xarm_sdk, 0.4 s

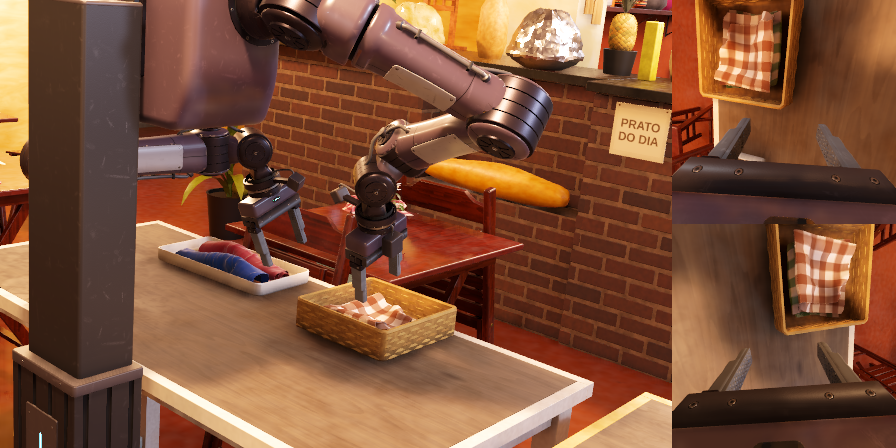R 417 -110 165, 34 14 -93, 94 0 34, 83. L 417 124 165, 34 -14 -93, -94 0 -34, 83. Base. Camera -802 -1076 667, 73 64 -25, 67 -73 8
right.set_servo_cartesian([416.9, -110.2, 164.8, 160.0, -7.5, 93.0])
right.set_gripper_position(639)
left.set_servo_cartesian([416.7, 124.4, 165.4, -159.9, -7.8, -92.7])
left.set_gripper_position(640)
base.move(0.0, 0.0, 0.0)

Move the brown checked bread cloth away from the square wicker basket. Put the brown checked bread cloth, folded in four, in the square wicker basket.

right.set_servo_cartesian([385.9, -138.5, 180.5, 161.4, -7.5, 92.8])
left.set_servo_cartesian([384.8, 147.0, 180.8, -161.1, -7.6, -92.5])
left.set_gripper_position(639)
